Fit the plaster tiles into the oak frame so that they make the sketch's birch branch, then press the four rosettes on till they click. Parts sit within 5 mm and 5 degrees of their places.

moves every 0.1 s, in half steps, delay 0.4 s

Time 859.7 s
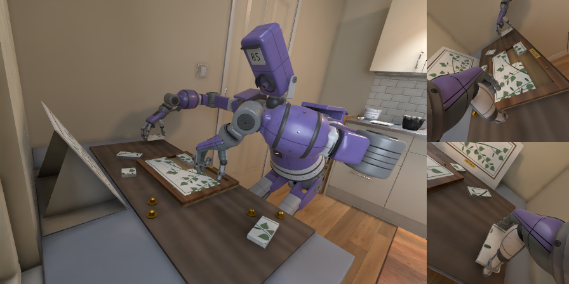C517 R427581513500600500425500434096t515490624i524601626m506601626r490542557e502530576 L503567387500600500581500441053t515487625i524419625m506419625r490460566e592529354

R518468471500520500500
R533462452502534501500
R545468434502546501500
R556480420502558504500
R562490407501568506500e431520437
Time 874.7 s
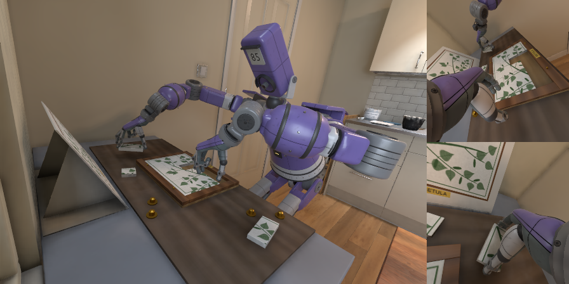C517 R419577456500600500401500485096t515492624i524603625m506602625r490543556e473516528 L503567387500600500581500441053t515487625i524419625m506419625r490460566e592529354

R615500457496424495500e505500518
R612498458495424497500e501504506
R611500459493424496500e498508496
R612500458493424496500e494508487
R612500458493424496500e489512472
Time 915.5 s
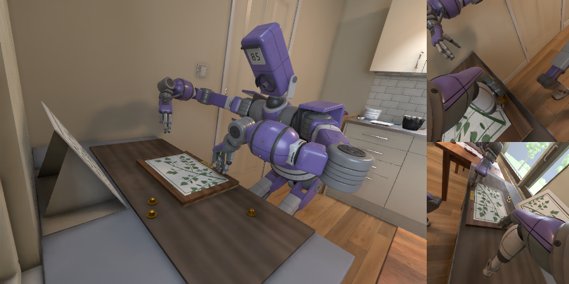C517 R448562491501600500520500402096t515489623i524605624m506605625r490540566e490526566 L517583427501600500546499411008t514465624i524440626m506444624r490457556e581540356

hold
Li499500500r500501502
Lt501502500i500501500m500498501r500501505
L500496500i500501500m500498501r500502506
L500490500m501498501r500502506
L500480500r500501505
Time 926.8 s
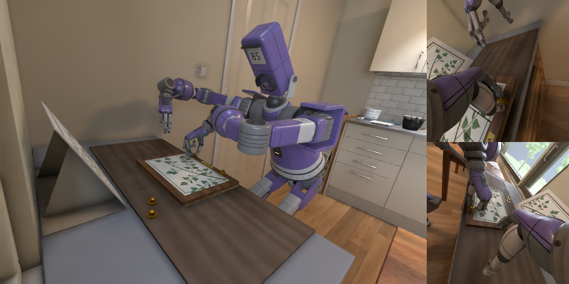C517 R448562491501600500520500402096t515489623i524605624m506605625r490540566e490525566 L484583465502600500600498496012t514469625i524441625m505443624r490457556e533536392

L500498500i500498501m501496501r500503507
L500490500r500501506
L500478500r500500504
L502470501
L500470493t500502500i499498499m500498500r500500501
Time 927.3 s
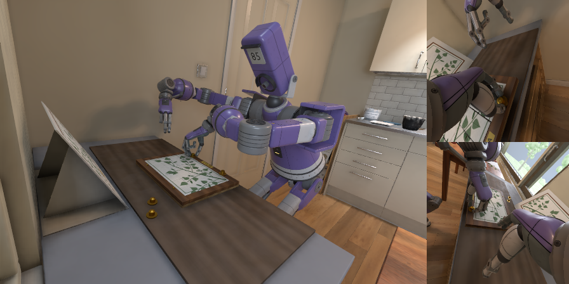C517 R448562491501600500520500402096t515489623i524605624m506605625r490540566e490525566 L484583465502600500600498496018t515471624i524437625m506438625r490459560e533536392

L495474478500496500500r500500501
L491482454500492500500m500498500e517484473
L488486433500490500500e529486454
L485490412500488500500e539494447
L481494393500484500500e548500440
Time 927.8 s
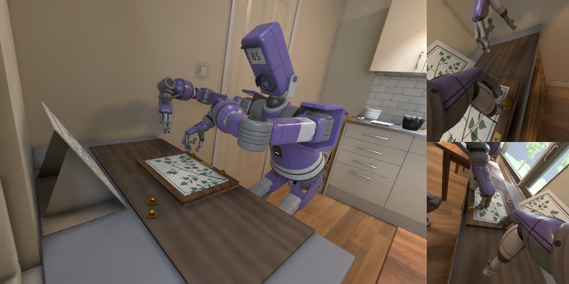C517 R448562491501600500520500402096t515489623i524605624m506605625r490540566e490525566 L484576464502600500600498496021t515471624i524435625m506435625r490460565e533533392

L479498384500484500500e554500442
L479498380500482500500
L478498382499482502500
L478502382499482502500
L478500379500482500500
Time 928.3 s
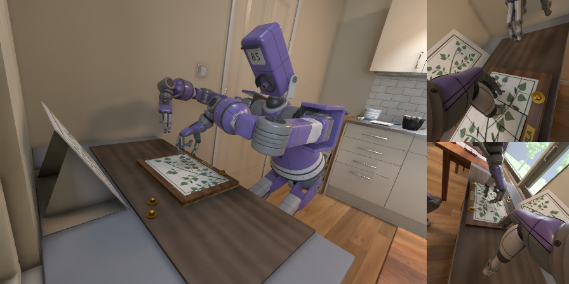C517 R448562491501600500520500402096t515489623i524605624m506605625r490540566e490526566 L480574442501600500600499508023t515472624i523434625m506434625r490460566e541531380

L479500380500482500500e539496473
L480500383497482501500e533494478
L478500382497482501500e528498482
L479502384499484502500e523502486
L479504387499484502500e518504490
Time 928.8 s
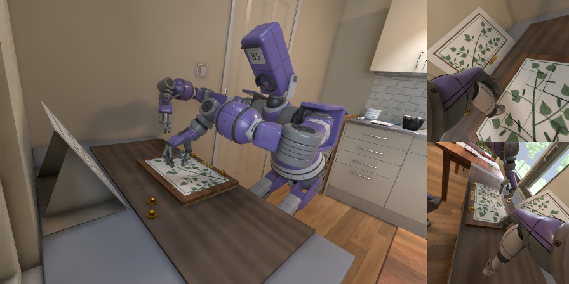C517 R448562491501600500520500402096t515489623i524605624m506605625r490540566e490525566 L474573409501600501597499524023t515472624i523434625m506434625r490460566e555532368

L482510398499484502500e510506495
L486522415499486502500e507510497
L489532436499490502500
L492536452499494502500
L494534468500496500500
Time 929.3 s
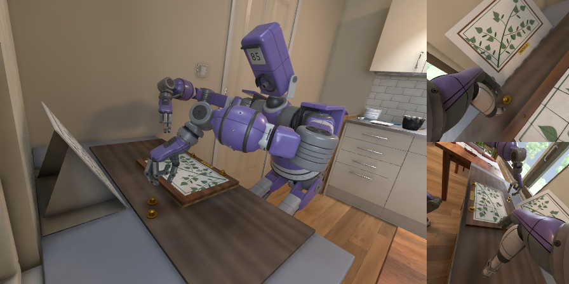C517 R448562491500600500520500402096t515489623i524605624m506605625r490540566e490526566 L469574378500600500592500539023t515472624i523434625m506434625r490460566e562532363

L496524483
L499512494
L500504500
hold
hold
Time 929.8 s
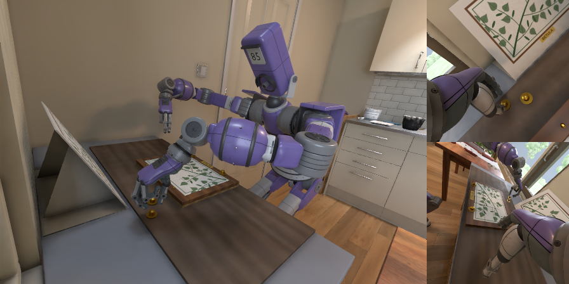C517 R448562491500600500520500402096t515489623i524605624m506605625r490540566e490525566 L466582364500600501589499546023t515472624i523434625m506434625r490460566e563536363

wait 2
L498510499499498502500
L498520499
L499524502
L500520500
L500514500
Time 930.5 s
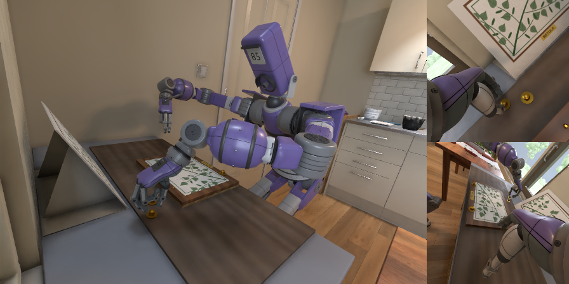C517 R448562491501600500520500402096t515489623i524605624m506605625r490540566e490525566 L466583364500600500589500546023t515472624i523434625m506434625r490460566e563537363

L500508500
hold
hold
L500500500t500497500i500501500m500503500
Lt500494500i500503500m500505500
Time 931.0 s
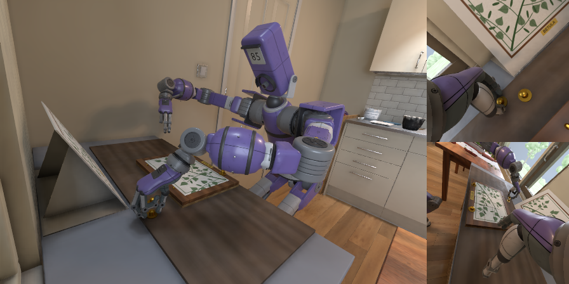C517 R448562491501600500520500402096t515489623i524605624m506605625r490540566e490525566 L466588364499600500589501546023t515472624i523434625m506434625r490460566e563539363

Lm500505500
Lt500495500i500504500m500505500
Lt500500499m500501500
Li500504500m500500499
Li500504500
Li500504500
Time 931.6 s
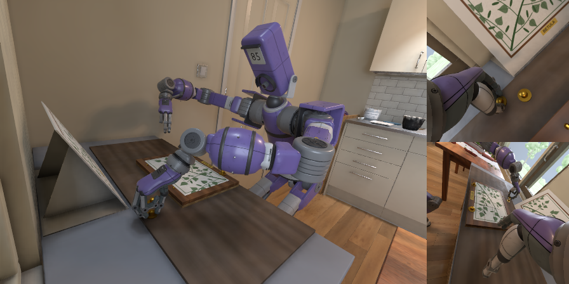C517 R448562491501600500520500402096t515489623i524605624m506605625r490540566e490525566 L466588364499600500589501546016t515469625i523437625m507437626r490460566e563539364

Lt500501500i500504500
Li500504500
Lt501496499i500501499m500502499
Lt501489497i499503498m499505498r500500497
Lt501490498
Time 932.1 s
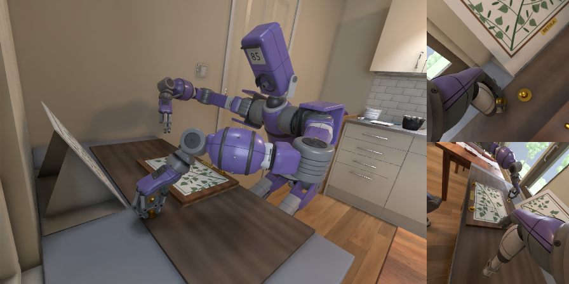C517 R448562491501600500520500402096t515489623i524605624m506605625r490540566e490525566 L466588364499600500589501546015t515469624i523442625m507437625r490460566e563539364

L500494500t501494499r500500497
L500486500t501494499i499508498r500500497
L500476500t501492498i499509497m500503499
L500470500t501490497i498509497r500500497
L500474500r500500497
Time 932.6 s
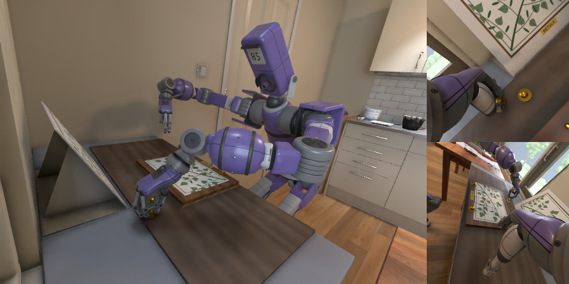C517 R448562491501600500520500402096t515489623i524605624m506605625r490540566e490525566 L466588364499600500589501546010t515466623i524442625m506441624r490460564e563539364

L500482500t502488496i498510496m500504499
L500490500r500499498
Lt502489497r500499498
hold
hold
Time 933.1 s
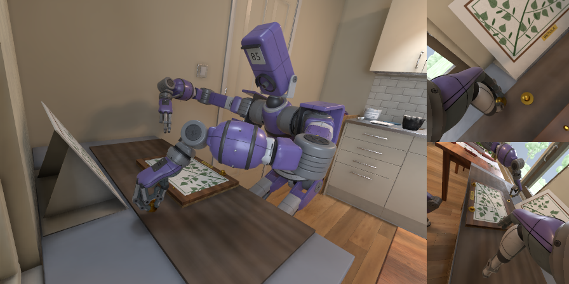C517 R448562491501600500520500402096t515489623i524605624m506605625r490540566e490525566 L466583364499600500589501546009t514466623i524442625m506442623r490460559e563537363

Lr500499499
hold
hold
L517462548501500498500e505474496
L534432600502500497500e509460494
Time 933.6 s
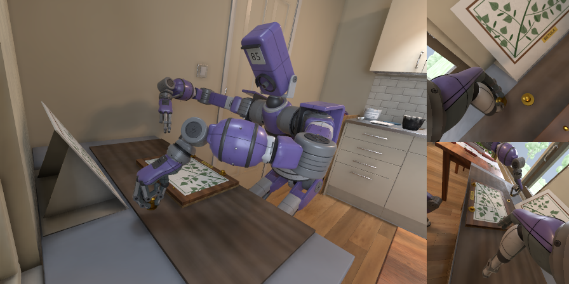C517 R448562491501600500520500402096t515489623i524605624m506605625r490540566e490525566 L466581364499600500589501546009t514466624i524443625m506443624r490458556e563537363

L541458618t503487496i497511496r500499500e501476498
L539506610504500498500t503485495i497512496m500505498e496502502
L527530577t503483494i497513495m500506497
L515530543t503482494
L507524519t503481494i497515494m500507497
L501514506501502498500t502488497i498512496m500504499
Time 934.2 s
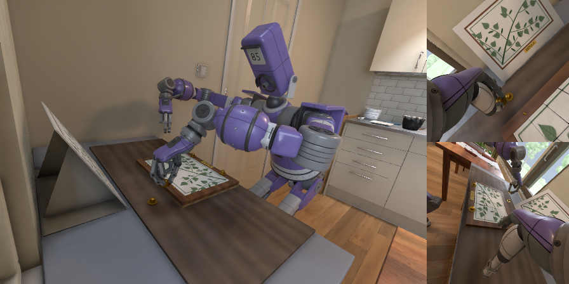C517 R448562491501600500520500402096t515489623i524605624m506605625r490540566e490526566 L473574386500600501589499546008t515466624i524442626m506443624r490457556e563532363

L499508502
Lt502488496
Lt502487496
hold
hold
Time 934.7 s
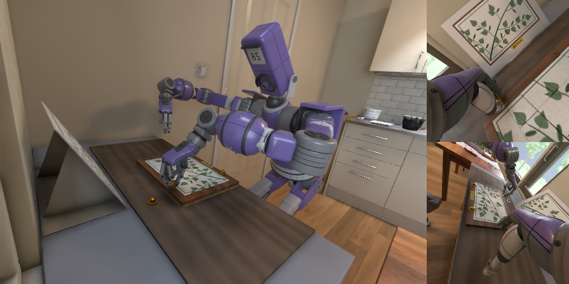C517 R448562491501600500520500402096t515489623i524605624m506605625r490540566e490525566 L475580391501600502589498546008t515466624i524443626m506443624r490457556e563535363

L501502498
L504504498
L504510498502498501500
L501514498
L500516500500500500500
L500518500
L500520500t503486495i497512495m500504498
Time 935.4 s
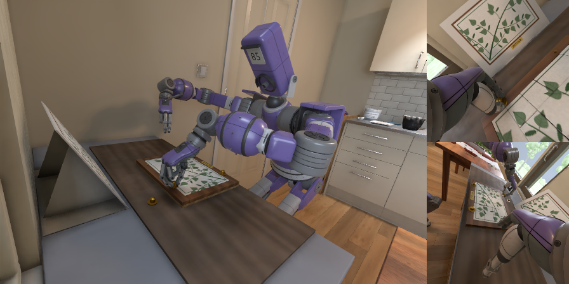C517 R448562491501600500520500402096t515489623i524605624m506605625r490540566e490525566 L476580391501600502589498546008t515466624i525443626m506443624r490457556e563535363

L500524500t503483495m500505498
L501524498t503481493i496513494
L501520498t503479493i496512495m500504498
L503510499t502478492i497510496m499505498
L504500498
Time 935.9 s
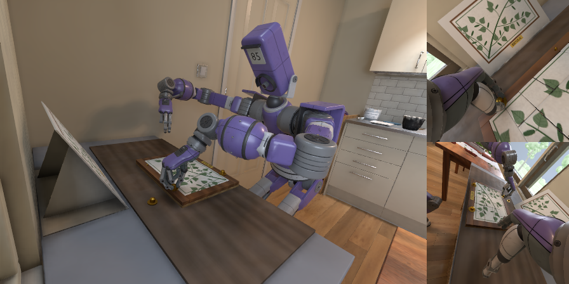C517 R448562491500600500520500402096t515489623i524605624m506605625r490540566e490525566 L476583391500600502589499546008t515467624i525444626m506444624r490457556e563537363

L502498497
hold
L499498497t503481493i497513495m500506497
hold
hold
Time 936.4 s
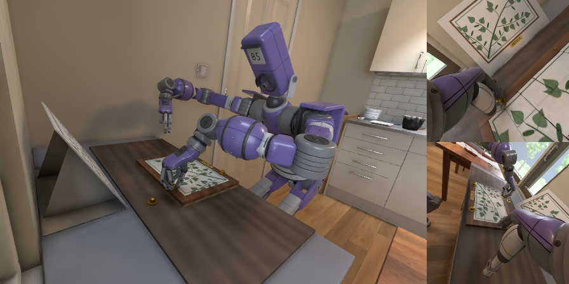C517 R448562491501600500520500402096t515489623i524605624m506605625r490540566e490526566 L476583392501600503589498546008t514466624i524443626m505444624r490457556e563537363

Lt501490497i498506498m500503499
L501500498t499500500i499500500m500500501
Lt500501500i500499500m500499500
Lt500501500i500498500m500498500
Lt500502500i500497500m500498500
Lt500502500i500496500m500497500
Lt500503500i500495500
Lt500501500m500498500
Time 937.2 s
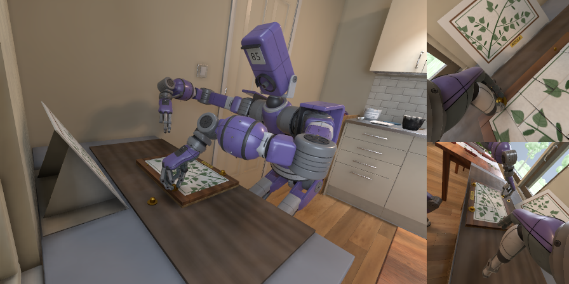C517 R448562491501600500520500402096t515489623i524605624m506605625r490540566e490525566 L476583391501600503589498546011t515468624i524442626m505443624r490457556e563537363

Li500499500
hold
L500496500
L500488500
L500478500i500498500m500499500r500501503e498482499
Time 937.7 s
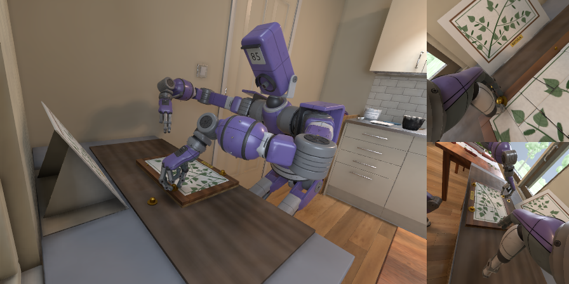C517 R448562491501600500520500402096t515489623i524605624m506605625r490540566e490525566 L476583391501600503589498546018t515471624i524437626m505440624r490457556e563537363

L500470500m500498501r500501505
L487468487t500502500i500497500m501496501r500501505
L463474465497500501500m501496501r500501505
L447494449r500501505
L443522447497500501500r500501504
L454538457496500502500
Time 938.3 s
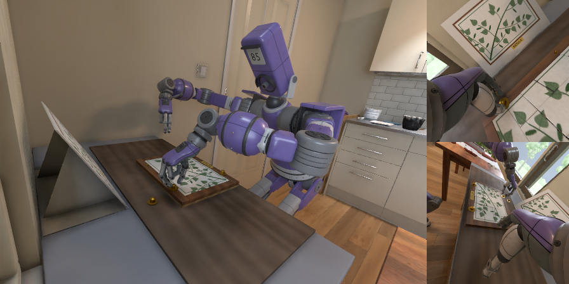C517 R448562491501600500520500402096t515489623i524605624m506605625r490540566e490526566 L476578391501600503589498546019t515471624i524436626m506438625r490458560e563534363

L472536473
L487526487e498506503
L496512495i499500500
hold
hold
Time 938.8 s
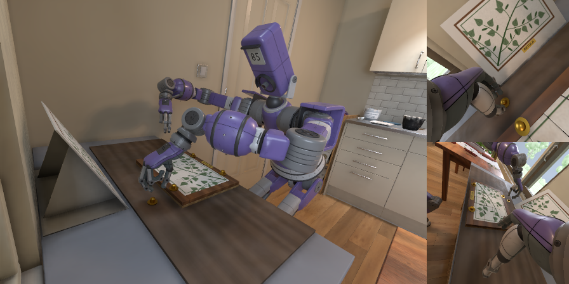C517 R448562491500600500520500402096t515489623i524605624m506605625r490540566e490526566 L464580380501600500589499546023t515472624i524434626m506435625r490459566e557535366

hold
hold
L500510500
L500520500
L500524500502502501500
L500520500
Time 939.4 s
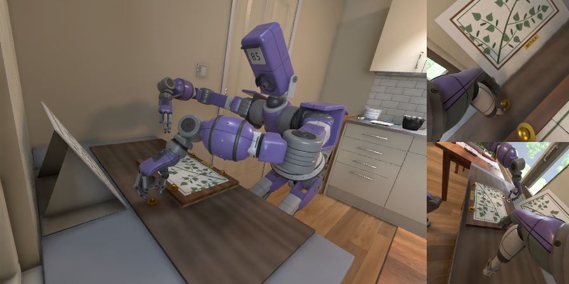C517 R448562491501600500520500402096t515489623i524605624m506605625r490540566e490525566 L462583378500600500589500546023t515473624i523434626m506435625r490459566e557536367

L501514498500500500500
L500508500
hold
hold
Lt500497500i500504500m500503500
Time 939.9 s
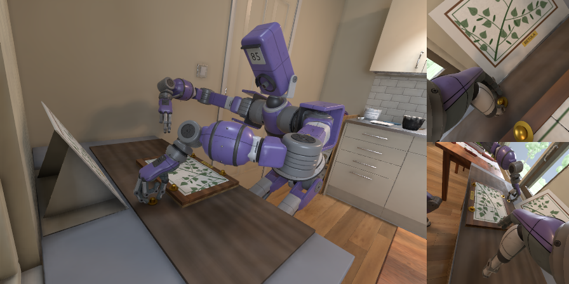C517 R448562491501600500520500402096t515489623i524605624m506605625r490540566e490525566 L462587378500600501589500545023t515473624i523434626m506435625r490459566e557538367

Lt500495500i500506500m500505500
Li500506500m500506500
Lt500496500i500506500m500506500
Lt500501500i500507499m500501499
Li500507500
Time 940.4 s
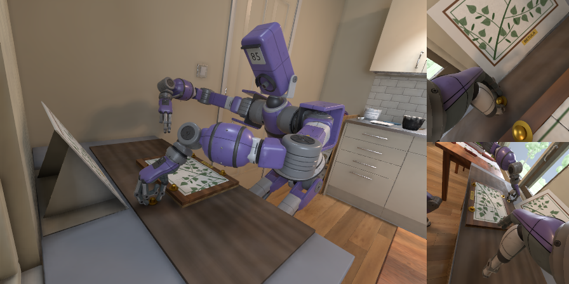C517 R448562491501600500520500402096t515489623i524605624m506605625r490540566e490525566 L463588378500600500589500546020t515471624i523436626m506436626r490459566e557539367

Li500506500
Lt501490498i499503499m500505499
L500502500t502481494i498506496m499509497r500500497
hold
Lt503487496m500504498r500500497
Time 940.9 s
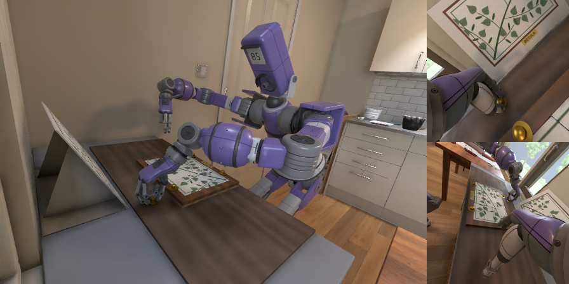C517 R448562491501600500520500402096t515489623i524605624m506605625r490540566e490525566 L462588378500600500589500546014t514471625i524445626m507439625r490459566e557539367

L498494499t503487496i498510496m500505498r500500497
L500486500
L500476500i498511496r500500497
L500470500t502486496r500499497
L500474500
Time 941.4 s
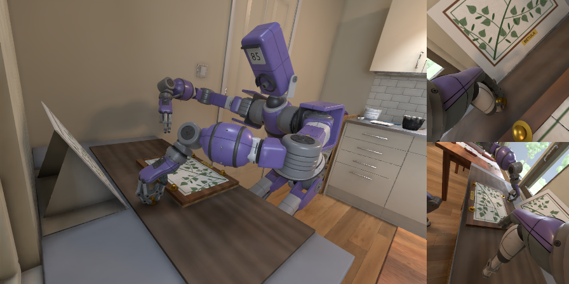C517 R448562491501600500520500402096t515489623i524605624m506605625r490540566e490525566 L463588378500600500589500546009t514467624i524443626m506443624r490459562e557539367

L500482500r500499498
L500490500
Lr500499498
Lt502485495i497512495
Lm500506497
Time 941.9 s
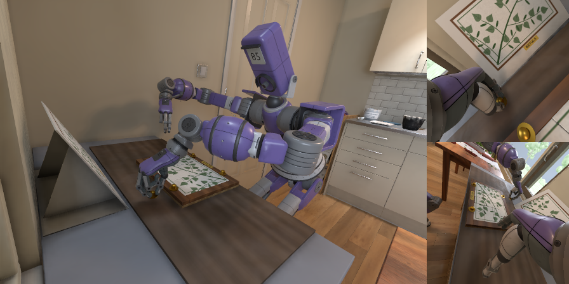C517 R448562491501600500520500402096t515489623i524605624m506605625r490540566e490525566 L462582378500600500589500546008t515466624i524443626m506443624r490458558e557537367

hold
Lt503484495
Li498513495
hold
L499496502t503483494i497513495
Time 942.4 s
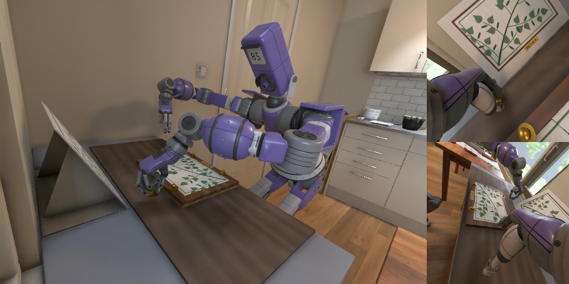C517 R448562491501600500520500402096t515489623i524605624m506605625r490540566e490525566 L462581378500600500589500546008t514466624i524443626m506444624r490457556e557536367

L493476515t503482494m499506497
L487454532i496514494
L478452557m499507497e466470523
L470462581501500498500t503481493e453470536
L460476603
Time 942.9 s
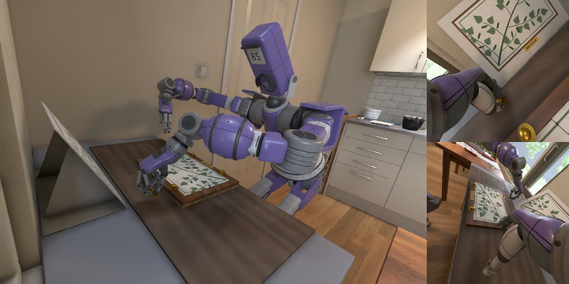C517 R448562491501600500520500402096t515489623i524605624m506605625r490540566e490525566 L462581379500600500589500546008t515466624i524443626m507444624r490457556e557536367

L456490614
L452498619501500498500
L458504611e439494577
L464512593e450496570
L469520582e459504564
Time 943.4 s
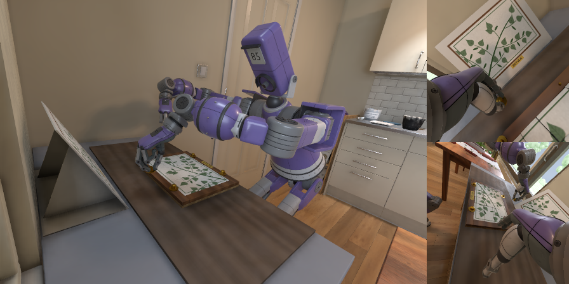C517 R448562491500600500520500402096t515489623i524605624m506605625r490540566e490525566 L455571399500600501589499546007t515466624i524442626m506444624r490457556e547530375

L477526559500500500500
L484528540
L490522522
L495516511t502482494i497516493
L500512504
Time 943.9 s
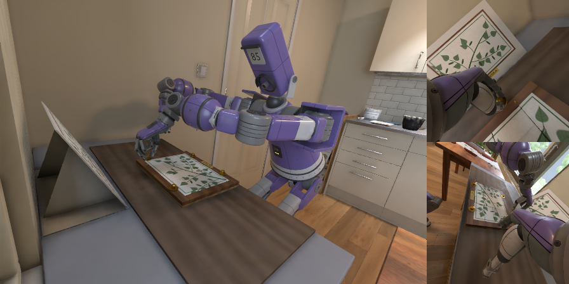C517 R448562491501600500520500402096t515489623i524605624m506605625r490540566e490526566 L445574425502600501589498546007t515466624i524442626m506444624r490457556e531530394

L500512500
L500508500
hold
hold
hold
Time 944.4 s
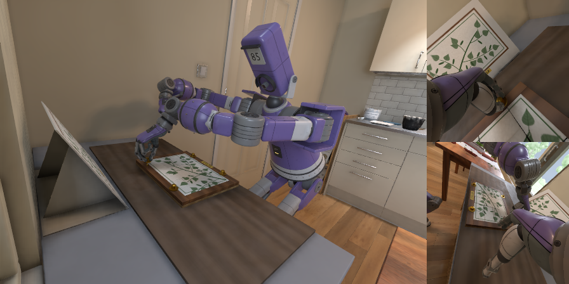C517 R448562491500600500520500402096t515489623i524605624m506605625r490540566e490526566 L443579429502600501589498546007t514466624i525443626m506445624r490457556e529533400

hold
L501502498498500499500
L501504498498500496500
L500508500t504482494i495516493m500505498
L500512500
L500518500
L500520500
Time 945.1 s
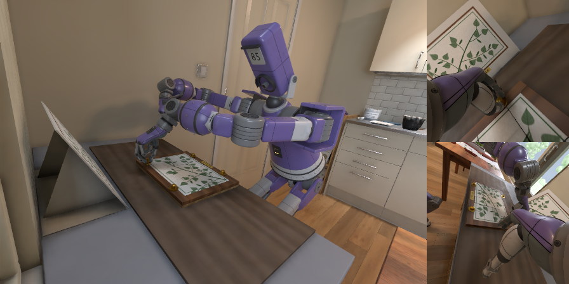C517 R448562491501600500520500402096t515489623i524605624m506605625r490540566e490526566 L443580429502600501589498546007t514466624i525443626m506445624r490457556e529533400

L500518500
L501524498
L501524498
L501520498t502479492i498511495m500506497
L503510499
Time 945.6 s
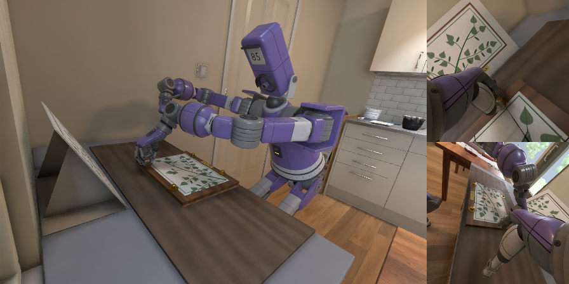C517 R448562491500600500520500402096t515489623i524605624m506605625r490540566e490526566 L443583429503600500589497546007t515466624i524443626m506445624r490457556e528535400

L503500499
L500496500
hold
hold
hold
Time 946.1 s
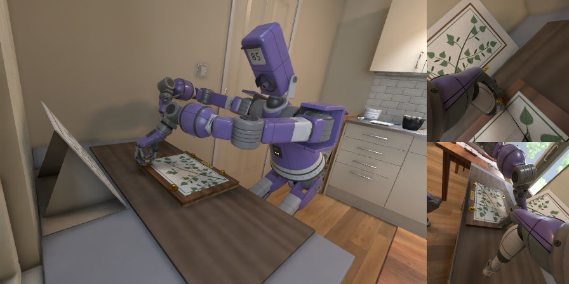C517 R448562491501600500520500402096t515489623i524605624m506605625r490540566e490526566 L443583429502600500589498546008t515467624i524442625m506445624r490457556e529535400

hold
L500498500t501490497i499507498m500503498
Lt500499500i500499500m500501500
L500492500t500501500m500499500
L500484500t500501500i500498500m500498500
L500474500t500502500i500497500m500498500
L503468499t500499500i500499500m500499500e502476497
L514470490t500505500i500494500m500493501r500502505
